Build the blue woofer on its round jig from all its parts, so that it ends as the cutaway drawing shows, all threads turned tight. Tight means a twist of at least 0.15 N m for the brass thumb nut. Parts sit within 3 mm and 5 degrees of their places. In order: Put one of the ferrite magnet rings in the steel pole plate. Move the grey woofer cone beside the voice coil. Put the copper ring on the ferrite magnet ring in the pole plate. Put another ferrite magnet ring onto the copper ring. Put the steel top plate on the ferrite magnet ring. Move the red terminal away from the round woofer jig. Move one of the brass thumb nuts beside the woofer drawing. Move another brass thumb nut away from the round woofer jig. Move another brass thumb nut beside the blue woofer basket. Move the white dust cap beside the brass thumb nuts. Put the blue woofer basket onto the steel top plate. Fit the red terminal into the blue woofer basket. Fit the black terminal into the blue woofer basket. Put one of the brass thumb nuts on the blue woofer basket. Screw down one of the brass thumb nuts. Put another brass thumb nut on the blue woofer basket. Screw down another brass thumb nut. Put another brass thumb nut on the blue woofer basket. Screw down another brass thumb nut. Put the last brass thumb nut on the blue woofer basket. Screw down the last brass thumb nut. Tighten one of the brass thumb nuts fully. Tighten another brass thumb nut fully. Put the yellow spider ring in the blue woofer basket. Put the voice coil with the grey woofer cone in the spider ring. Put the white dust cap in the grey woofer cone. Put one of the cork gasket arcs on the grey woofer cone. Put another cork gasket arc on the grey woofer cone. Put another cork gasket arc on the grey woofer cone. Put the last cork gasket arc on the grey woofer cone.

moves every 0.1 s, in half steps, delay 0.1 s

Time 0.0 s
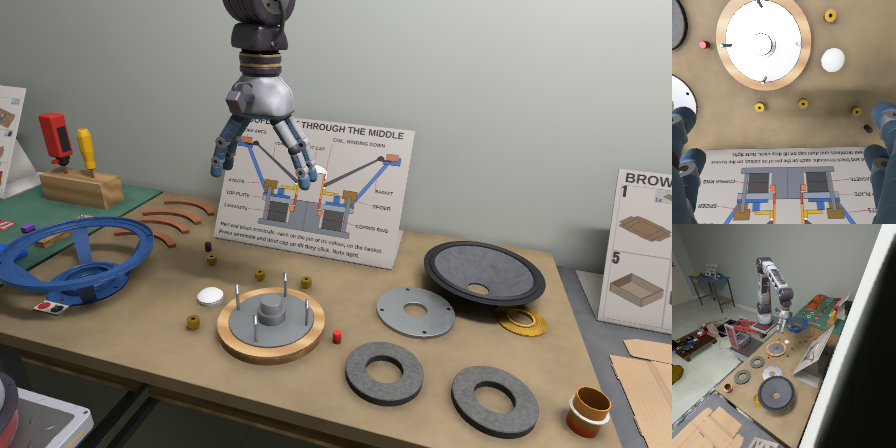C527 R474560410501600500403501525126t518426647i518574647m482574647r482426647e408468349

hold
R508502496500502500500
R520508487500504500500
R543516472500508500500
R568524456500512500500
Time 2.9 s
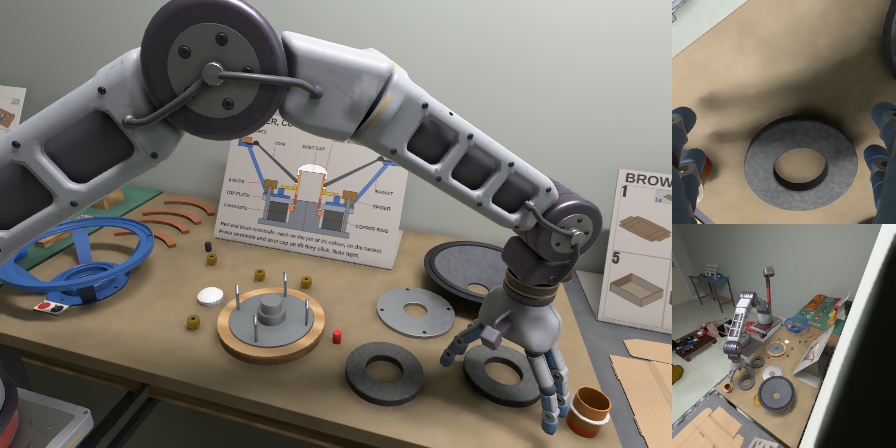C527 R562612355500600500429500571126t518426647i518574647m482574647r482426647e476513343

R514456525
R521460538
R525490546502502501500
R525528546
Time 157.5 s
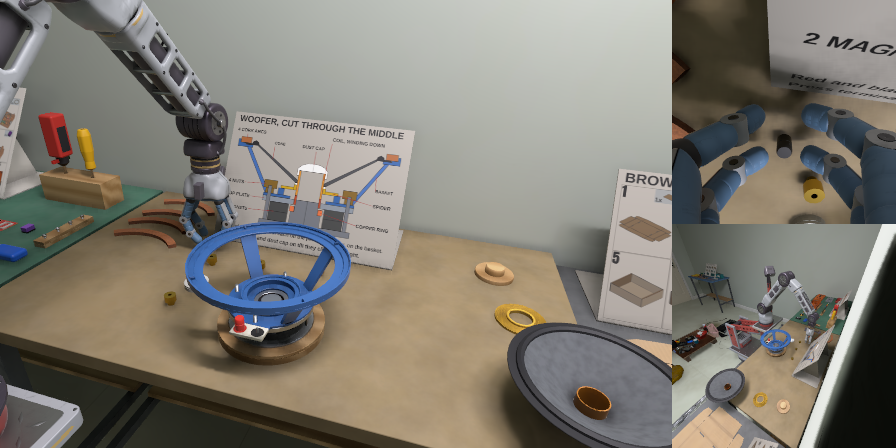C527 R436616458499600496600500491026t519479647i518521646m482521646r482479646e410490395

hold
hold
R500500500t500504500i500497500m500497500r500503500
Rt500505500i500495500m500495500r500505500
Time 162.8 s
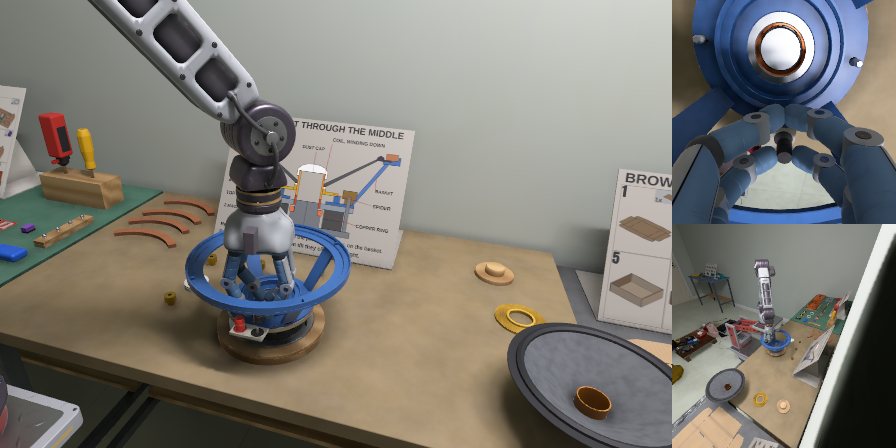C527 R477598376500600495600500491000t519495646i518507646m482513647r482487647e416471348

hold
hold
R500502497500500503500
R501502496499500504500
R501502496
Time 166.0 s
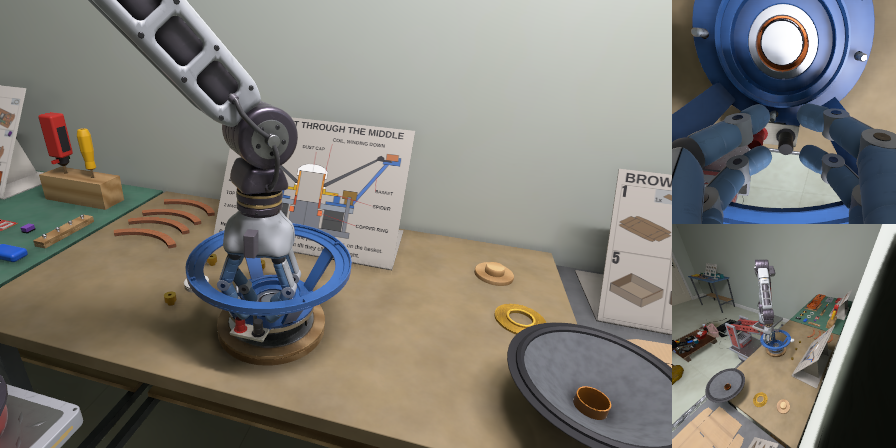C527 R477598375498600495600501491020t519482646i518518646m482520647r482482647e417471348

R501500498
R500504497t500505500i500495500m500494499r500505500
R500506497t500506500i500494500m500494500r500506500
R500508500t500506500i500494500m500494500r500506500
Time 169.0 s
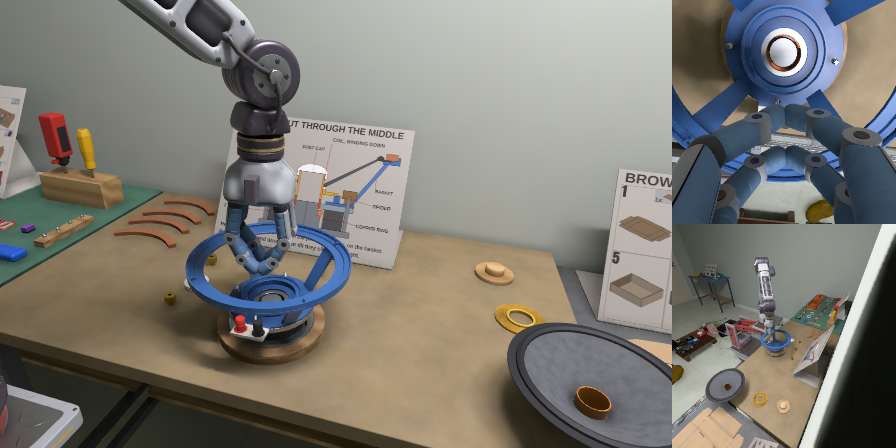C527 R477581378499600495600501491000t519495647i518506647m482506647r482495646e408468344

R500500503500502500500
R498498513500510500500t500503497i500493496m500493496r500507496
R492498527500522500500t500491500i500506499m500507499r500492500
R485496554501542498500t500482500i500517500m500517500r500481500
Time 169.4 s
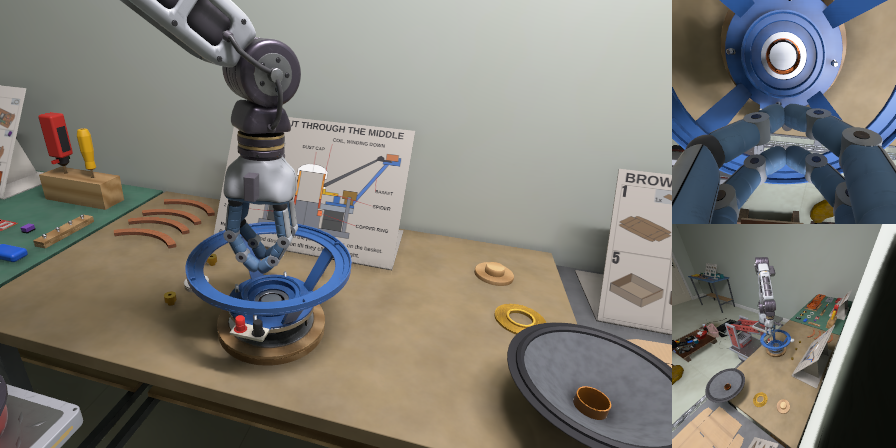C527 R477581380498600495599501486000t519494646i518506646m482507646r482495646e408468344

R480494580502562497500t500482501i500518501m500517501r500481501
R478494596501574496500
R476498599501578496500
R475500601502580497500
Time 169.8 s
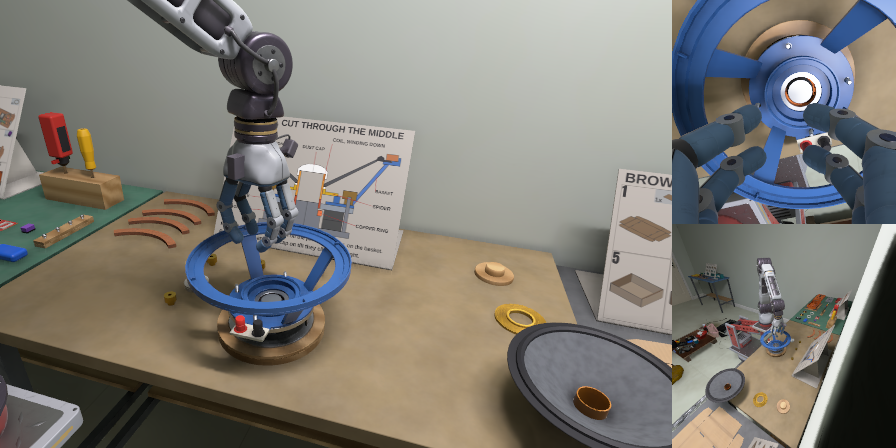C527 R473580397499600496583499444032t519475647i518523647m482523647r482476647e409469349

R474502598504580498500i500501500
R474504598504578498500
R475506601502580497500
R476510599501578498500
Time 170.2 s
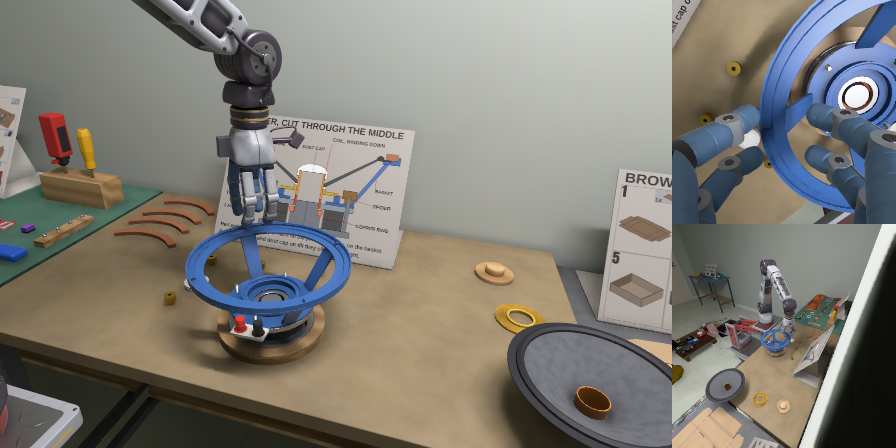C527 R467580418500600498540499408034t519475647i518525647m482524647r482475647e411471358

R477516590503572500500
R484538568503554500500
R489560544503536500500
R494576521503518500500
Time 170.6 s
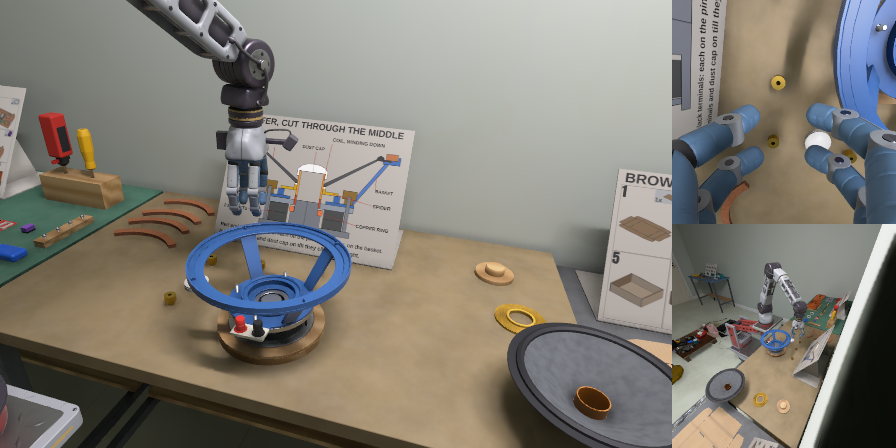C527 R463586434500600499496499400034t519475647i518525647m482524647r482475647e413476369

R496578505
R500580500
R501580498500500500500
R501566498
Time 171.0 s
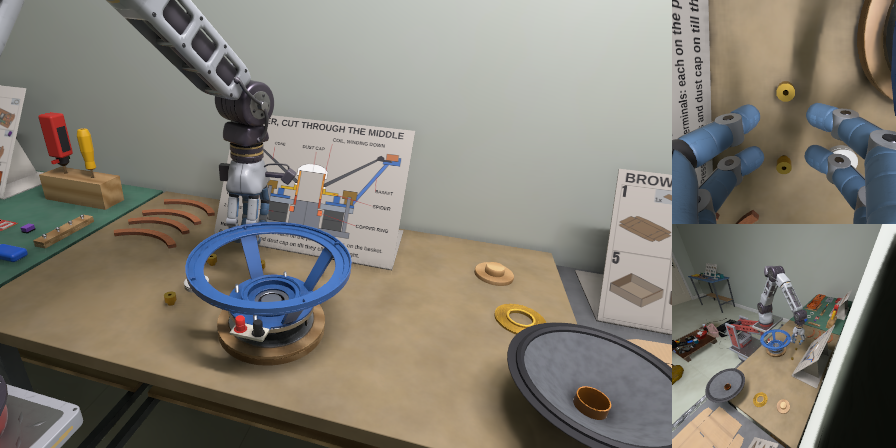C527 R462603436500600500491500400034t519475647i518525647m482524647r482475647e418480376

R500550497
R498528499
hold
hold
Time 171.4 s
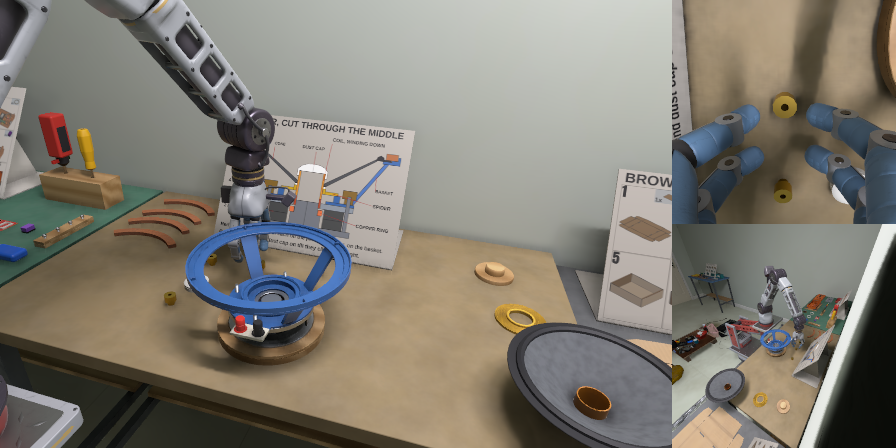C527 R462612436500600500491500400034t519475647i518525647m482524647r482475647e421484381

hold
R500512500
R500526500
R498530499
R500524497
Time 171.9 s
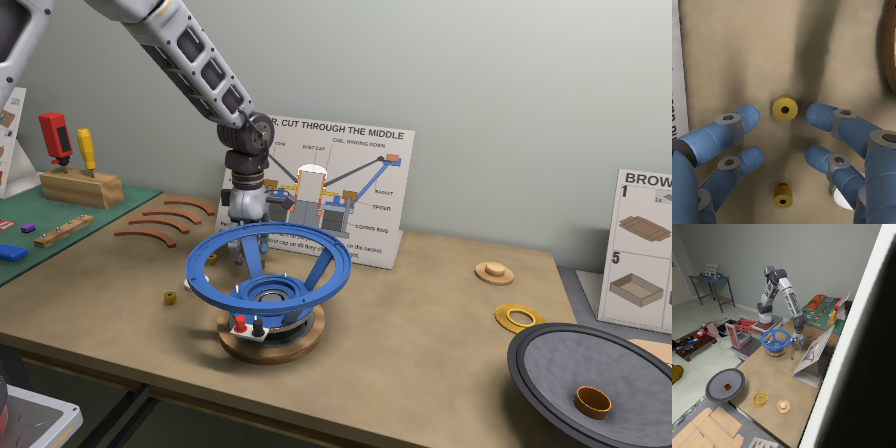C527 R462614436500600500491500400034t519475647i518525647m482524647r482475647e422485382

R501514498
R500506500
hold
hold
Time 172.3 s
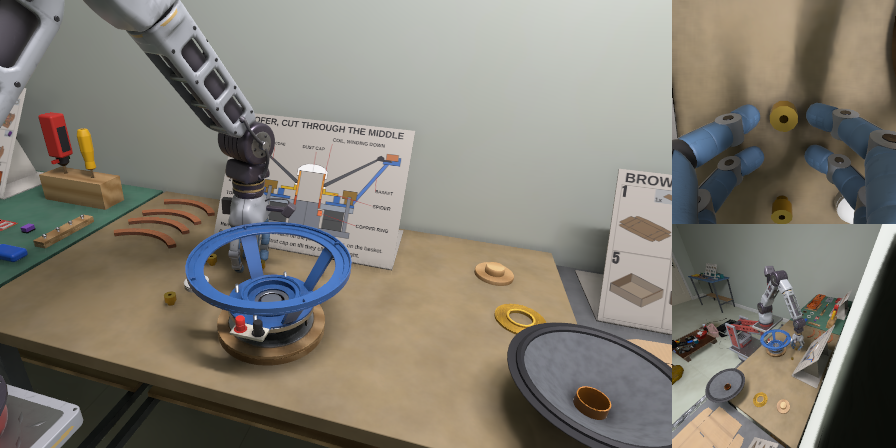C527 R462617436500600500491500400034t519475647i518525647m482524647r482475647e423487383

Rt500503500i500498500m500498500r500502500
Rt500506500i500495500m500494500r500505500
Rt500506500i500495500r500505500
Rt500506500i500495500m500494500r500505500
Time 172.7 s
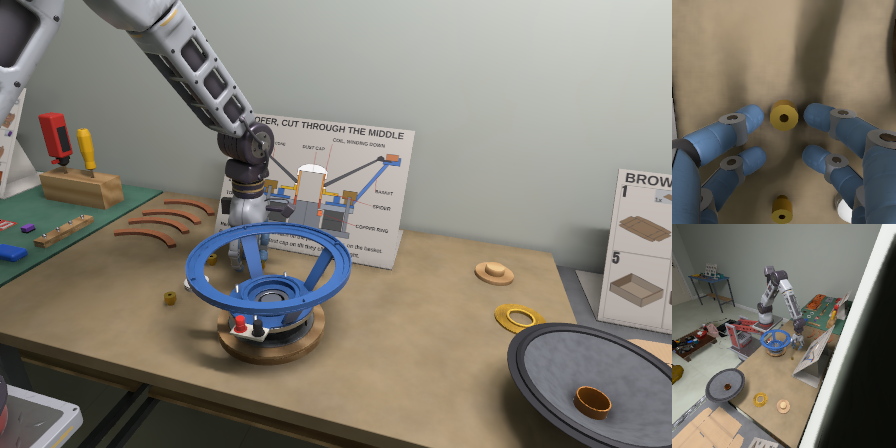C527 R462617436500600500491500400027t519479647i518522647m482521647r482478647e423487383

Rt500506500i500494500m500494500r500505500
Rt500506500i500495500m500494500r500505500
Rt500501500i500494500m500494500r500505500
Ri500499500m500494500r500505500
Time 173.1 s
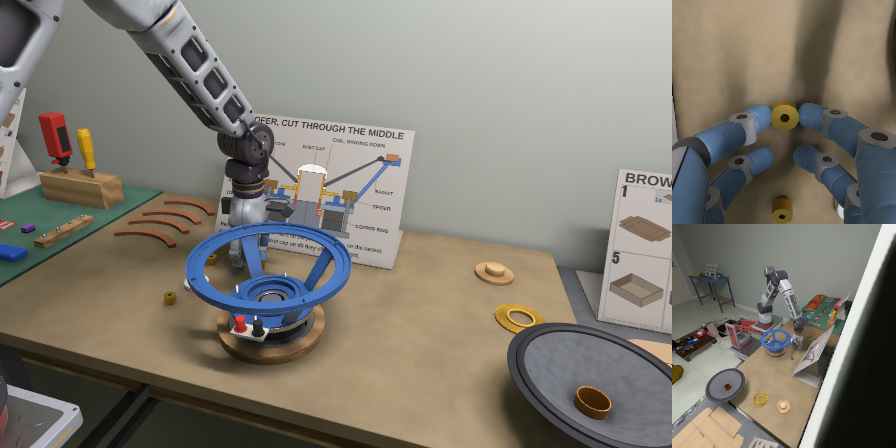C527 R462617436500600500491500400017t519484648i518518647m482514647r482484647e423487383

Ri500500499m500494500r500505500
Rt500501499i500500499m500494500r500506500
Rm500494500r500506500
Rr500506500
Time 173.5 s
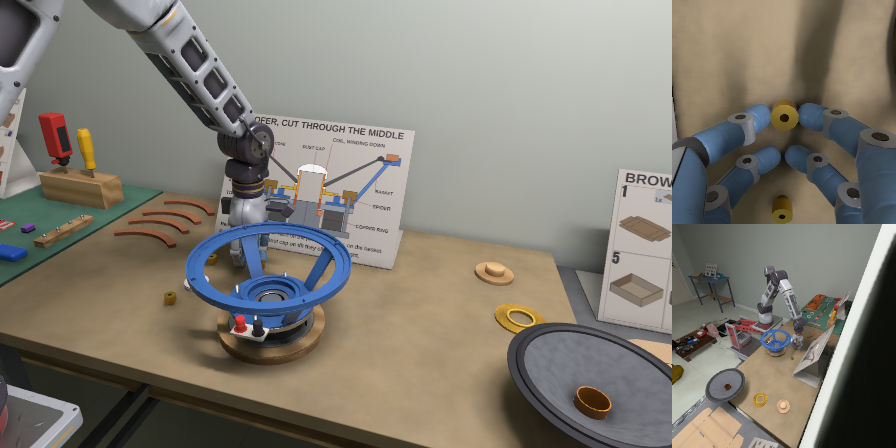C527 R462617436500600500491500400019t519484647i518518647m482507647r482490647e423487383

Rt500503499i500496499m500497498r500503499
Rt500507497i500490496m500491495r500508495
Rt500511496i500484494m500485492r500514492
Rt500512495i500482493m500484491r500515492
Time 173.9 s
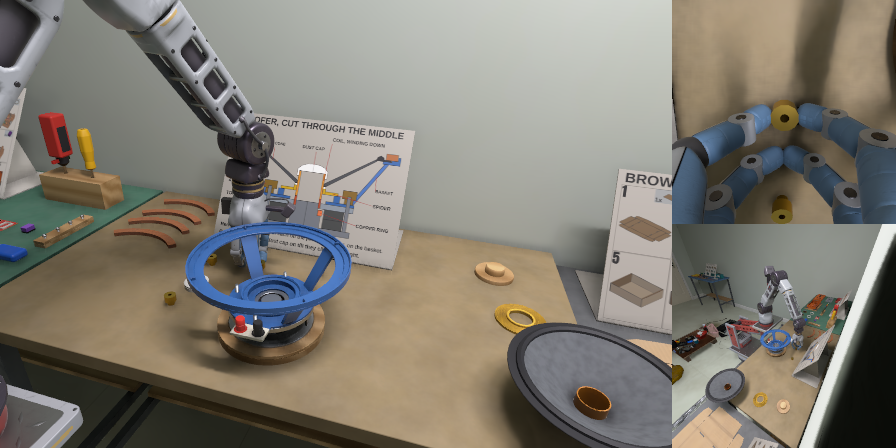C527 R462617436500600500491500400016t519485646i518517646m482505646r482493646e423487383

Rm500484492
hold
Ri500484494
R500498500
R500488500
R500478500
R500472500
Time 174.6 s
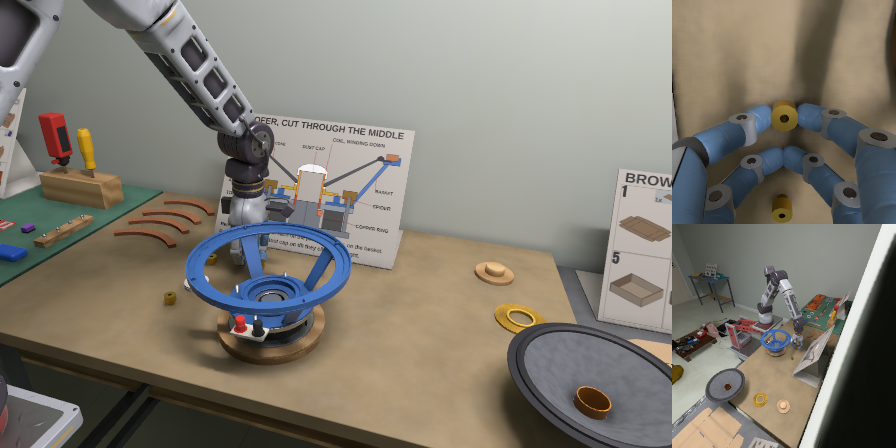C527 R462617436500600500491500400015t519485646i518516646m482504646r482493646e423486383

R500474500
R500482500
hold
hold
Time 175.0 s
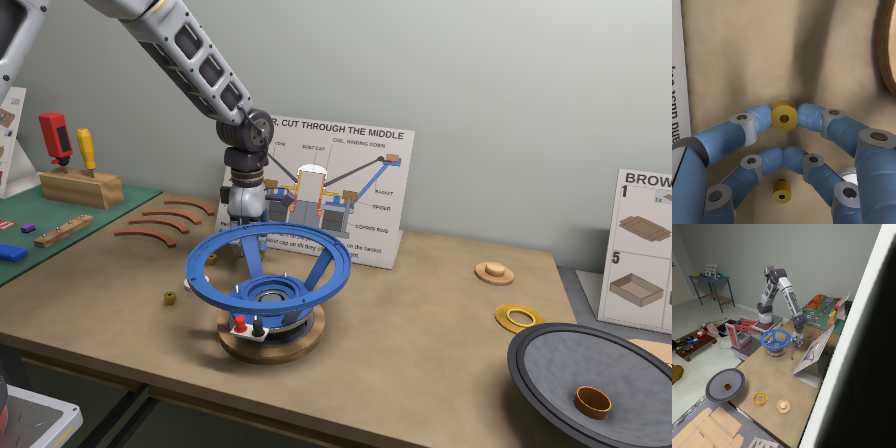C527 R462612436500600500491500400015t519485646i518516646m482504646r482493646e421484381

hold
R500482500
R500458500
R500424500
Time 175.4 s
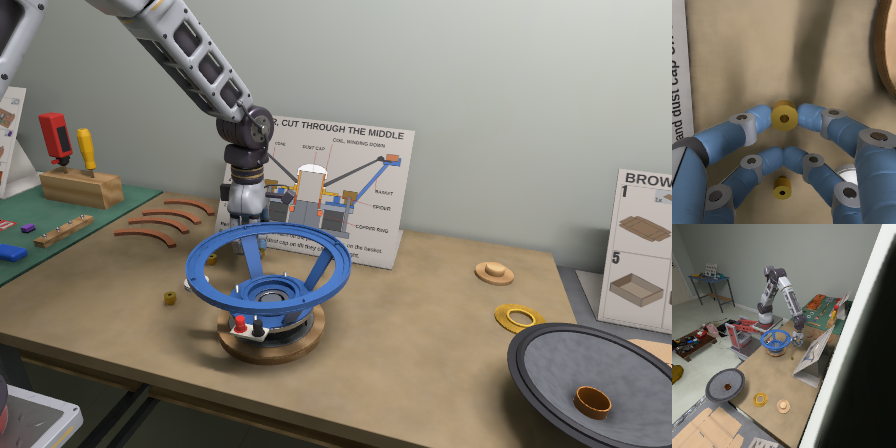C527 R462609436500600500491500400015t519485646i518516646m482504646r482493646e421484380

R503400500
R509384484500502500500
R519390464500504500500
R533416435500506500500
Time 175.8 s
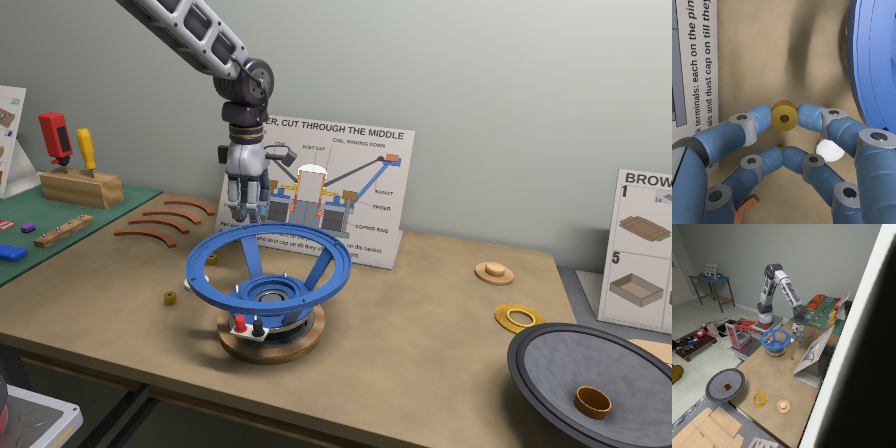C527 R464588433500600501490501401015t519485646i518516646m482504646r482493646e415477371

R546450412499508502500
R551486401499510502500
R553512400500510500500
R551534401498510499500
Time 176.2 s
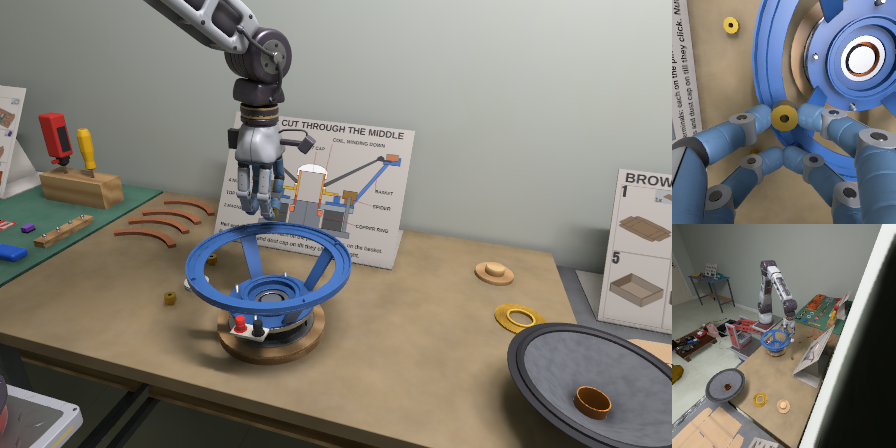C527 R473580416500600501484501401015t519485646i518516646m482504646r482493646e413472359

R551548401498510499500
R548558406498510499500
R543558415498508499500
R527552443
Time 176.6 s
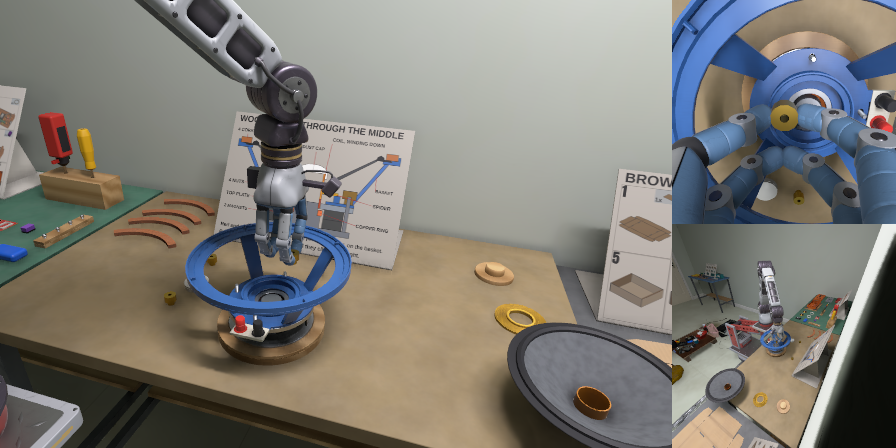C527 R484590396500600501477501403015t519485646i518516646m482504646r482493646e418473354

R514542471500502500500
R504524491500502500500
hold
hold
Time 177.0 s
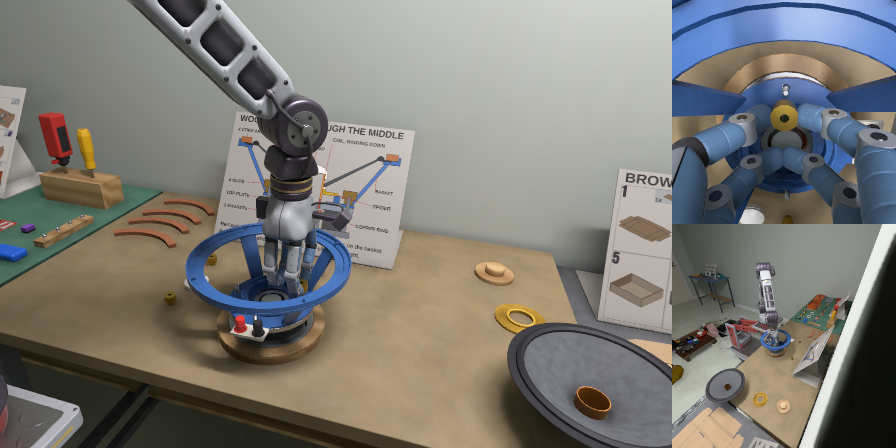C527 R487597390499600501475501403015t519485646i518516646m482504646r482493646e424475354

hold
R508500496
R515504494
R515510494
R508514496
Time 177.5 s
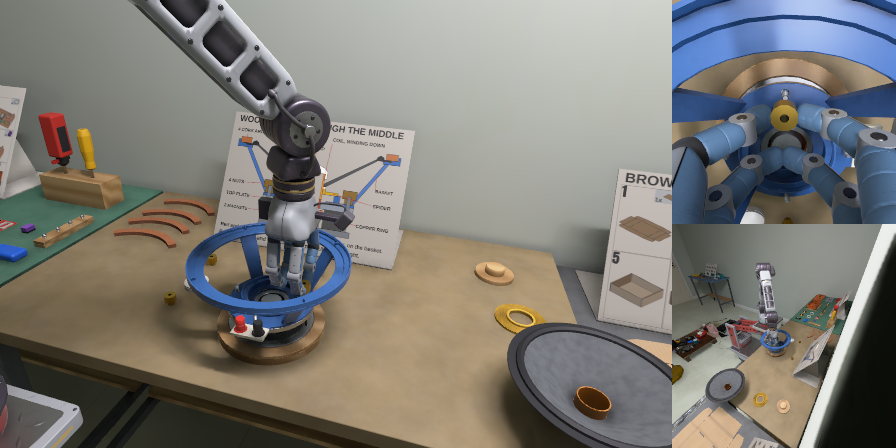C527 R488598389500600501475500403015t519485646i518516646m482504646r482493646e425475354

R504516498
R500516500
R500512500
hold
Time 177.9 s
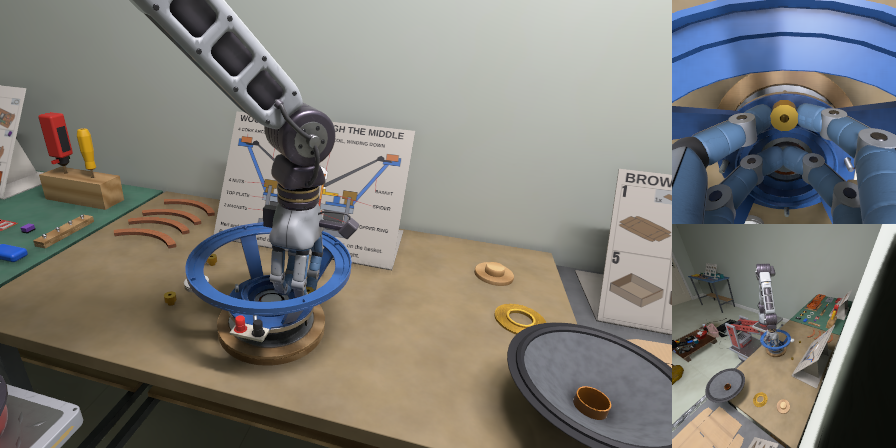C527 R489601389500600501475500403015t519485646i518516646m482504646r482493646e427476355

hold
hold
Rt500506498i500491497m500492496r500508497
Rt500501500i500499500m500499500r500501500
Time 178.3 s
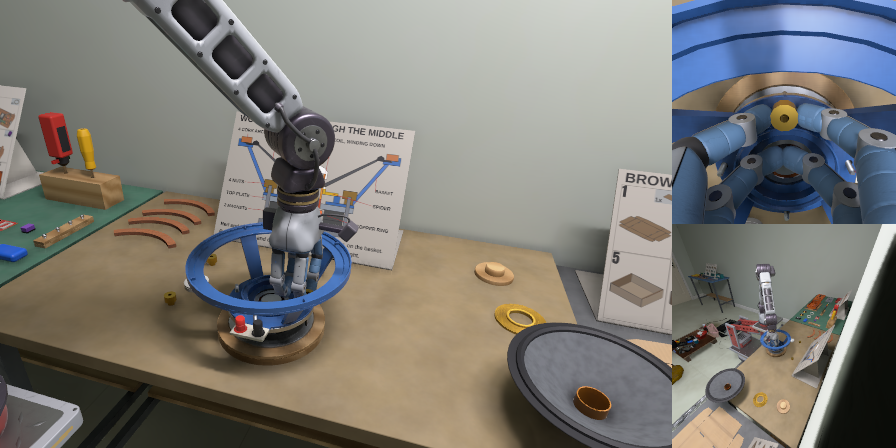C527 R489601389500600501475500403015t519485646i518516646m482504646r482493646e427476355

Rt500499500i500501500m500501500r500499500
hold
Rt500499499i500500499m500501499r500499499
Ri500501500
Rt500497500i500503500m500503500r500497500
hold
